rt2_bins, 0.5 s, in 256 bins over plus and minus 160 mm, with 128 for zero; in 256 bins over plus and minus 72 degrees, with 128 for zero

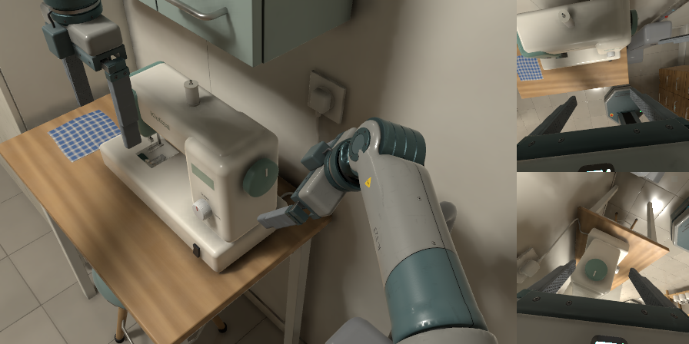R 742 16 268, 7 62 -78, -96 -17 -22, 128. L 557 232 398, 0 0 -100, 0 -100 0, 128. Camera 334 -346 847, 48 52 -70, 73 -68 0

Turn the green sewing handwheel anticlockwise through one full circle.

0 135 165 106 133 134 122 0 128 128 128 128 128 128 0
